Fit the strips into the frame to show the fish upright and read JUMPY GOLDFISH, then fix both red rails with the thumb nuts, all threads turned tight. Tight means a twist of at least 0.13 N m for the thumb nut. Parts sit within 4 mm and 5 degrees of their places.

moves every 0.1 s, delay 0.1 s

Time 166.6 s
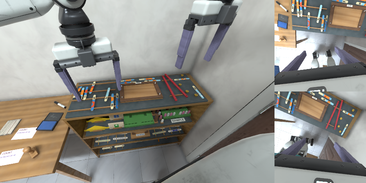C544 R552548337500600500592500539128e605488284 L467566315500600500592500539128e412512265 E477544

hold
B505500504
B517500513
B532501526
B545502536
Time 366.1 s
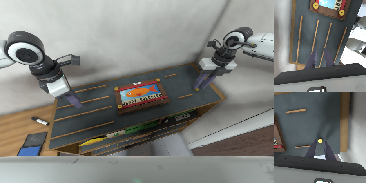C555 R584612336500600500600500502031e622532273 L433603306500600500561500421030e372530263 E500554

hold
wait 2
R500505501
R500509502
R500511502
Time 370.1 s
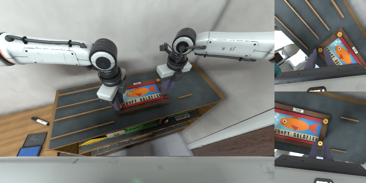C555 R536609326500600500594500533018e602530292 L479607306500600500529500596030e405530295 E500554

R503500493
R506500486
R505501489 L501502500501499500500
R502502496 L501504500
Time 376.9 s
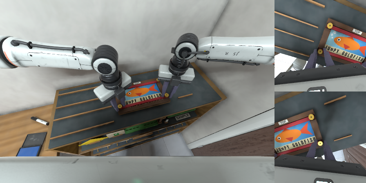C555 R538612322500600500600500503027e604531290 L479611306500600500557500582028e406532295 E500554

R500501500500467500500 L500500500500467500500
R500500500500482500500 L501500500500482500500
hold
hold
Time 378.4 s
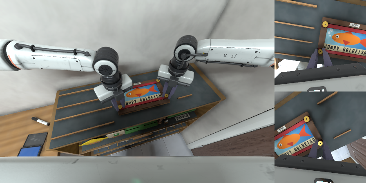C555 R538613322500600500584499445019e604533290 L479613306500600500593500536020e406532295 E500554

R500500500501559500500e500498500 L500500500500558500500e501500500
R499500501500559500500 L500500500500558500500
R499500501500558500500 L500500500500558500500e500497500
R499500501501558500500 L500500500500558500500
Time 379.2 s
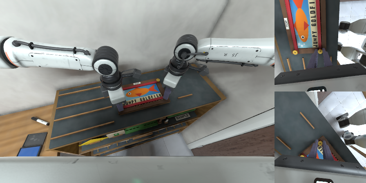C555 R538612322501600499429500430019e604532290 L479612306500600500515500401020e406531295 E500554

R500500501501558500500e500498500 L500500500500558500500e500498500
R500500501501558500500 L500500500500558500500
R500500501501558500500 L500500500501559500500
R500500501501559500500 L500500500500559500500e500498500
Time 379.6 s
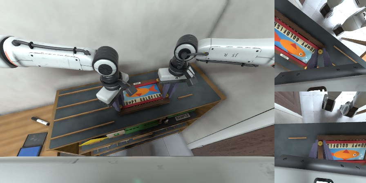C555 R538612322500600500400500500019e604532290 L479612306500600500442500419020e406531295 E500554

R500500501500559499500 L500500500500558500500
R501500501500558500500 L500500500500558500500
R501500501501556500508e501498499 L500500500500556500507e500498500
R501500501501546499500 L500500500500546500500
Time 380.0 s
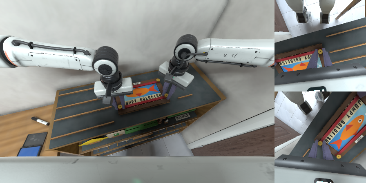C555 R537612322500600500437500578019e604533290 L479612306500600500400500494020e406531295 E500554

R501500501500531499500 L500500500500531500500
R501500500500506500500 L500500500500506500500
R501500500500480500500 L500500500500481500500
R500500500500460500500 L500500500500460500500e500499500
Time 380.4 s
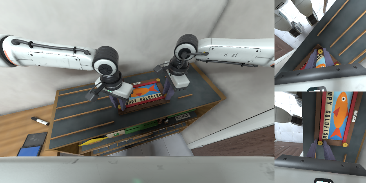C555 R538612323500600500476500597027e604532290 L479612306500600500407500538027e406530295 E500554

R499500500500447500500 L500500500500447500500
R500500499500442500500 L500500500500442500500
R500500499500442500500e499497500 L500501500500442500500e499500500
R500500500500442500500 L500500500500442500500
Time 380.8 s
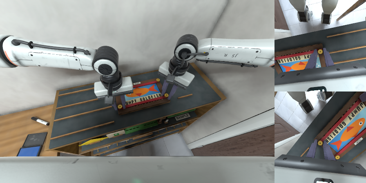C555 R538612322500600500417500556027e604533290 L479612306500600500406500466027e406530295 E500554

R500500500500442500500 L500499500500442500500
R500501500500442500500 L500500500500441500500e500500500
R500500500500442500500 L500500500500441500500
R500500500500441500500 L500500500500442500500
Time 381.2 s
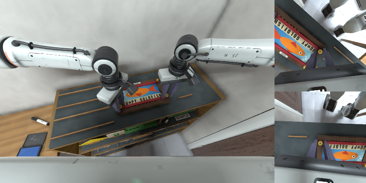C555 R538612322500600500404500472027e604532290 L479612306500600500467500406027e406531295 E500554

R500500500499441500500 L500500500500442500500e500501500
R500500500499442500500 L500500500500442500500
R500500500500442500500e498496501 L500500500500442500500
R500500500500442500500 L500500500500442500500
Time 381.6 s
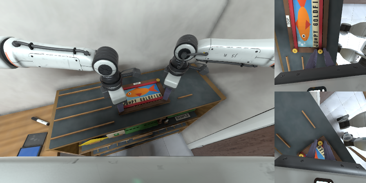C555 R538613322500600500472500404027e604532290 L479612306500600500561500421027e406532295 E500554

R500500500500442500500 L500500500500441499500e498500499
R500500500500442500500 L500501500500441499500
R500499500500441500500 L500500500499442500500
R500499500500441500500e499497500 L500499500499442500500e501500501
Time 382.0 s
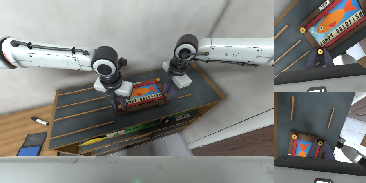C555 R538612322500600500557500418027e604532290 L479612306500600501600500499027e406532295 E500554

R500501500499442500500 L500500500500442500500
R500501500499442500500 L500501500500442500500
R500500500500444500490 L500501500500444500490e500502500
R500500500500454500500 L500499501500454499500
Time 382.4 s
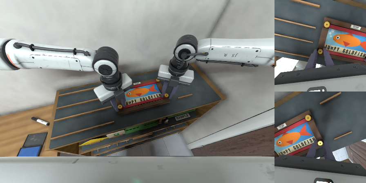C555 R538613322500600500598500482027e604532290 L479612306500600500572500569027e406533295 E500554

R500500500500467500500 L500499500500467499500
R500500500500482500500 L500500500500482500500
hold
hold
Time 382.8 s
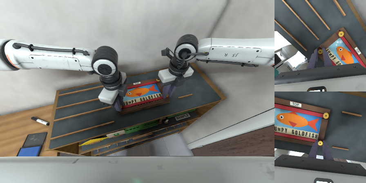C555 R538612322500600500594500533019e604532290 L479612306500600500529500596020e406533295 E500554

hold
hold
R500500500500513500500e498495501 L500500500500512500500
R500500500500527500500 L500500500500527500500
R500500500500541500500 L500500500500541500500e500497500
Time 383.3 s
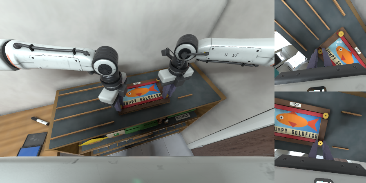C555 R538612322500600500598500520019e604531290 L479612306500600500540500591020e406533295 E500554

R500500500500552500500 L500500500500552500500
R500500500500557500500 L500500500500557500500
R500500500500558500500 L500500500500558500500e500498500
R500500500500559500500 L500500500500559500500
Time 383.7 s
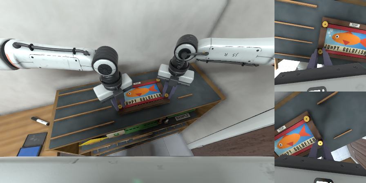C555 R538612322500600500589500455019e604532290 L479612306500600500589500546020e406533295 E500554

R500500500500559500500 L500500500501559500500e500497500
R500500500500558500500 L500500500501558500500
R500500500500558500500 L500500500500558500500
R500500500500558500500e498498501 L500500500500559500500e500496500
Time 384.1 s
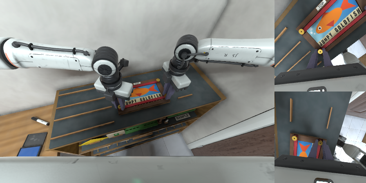C555 R537612322500600500521500402019e604532290 L479612306500600500592500460020e406532295 E500554

R500500500500558499500 L500500500500559500500
R500500500500559500500 L500500500501558500500
R500500500501559500500 L500500500501558500500
R500500500501558500500 L500500500501558500500
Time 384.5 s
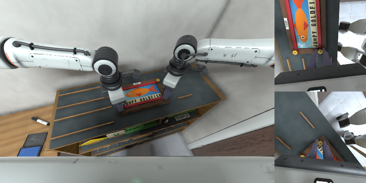C555 R538613322500600500429500430019e604533290 L479613306501600500515500401020e406532295 E500554

R500500500500558500500e500498500 L500500500500558501500e502496501
R500500500500558500500 L500500500500558501500
R500500500500558500500 L500500500501559500500
R500500500500559500500 L500500500501559499500e499498499
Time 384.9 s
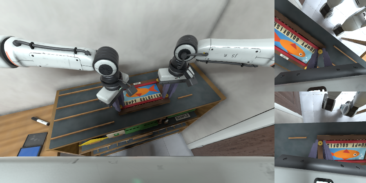C555 R538613322500600500401500511019e604533290 L479612306500600500433500426020e406531295 E500554

R500500500500559500500e500500500 L500500500500558500500
R500500500500558500500 L500500500500558500500
R500500500500556500508 L500500500501556500507
R500500500500546500500 L500500500501546500500
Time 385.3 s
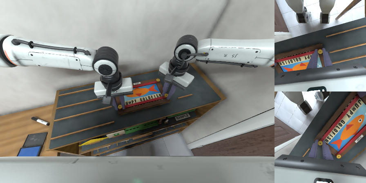C555 R538613322500600500437500578019e604533290 L479613306500600500400500494020e406530295 E500554

R500500500500531500500 L500500500500531500500
R500500500500505500500 L500500500500506500500
R500500500500480500500e498497501 L500500500500481500500
R500500500500460500500 L500500500500460500500
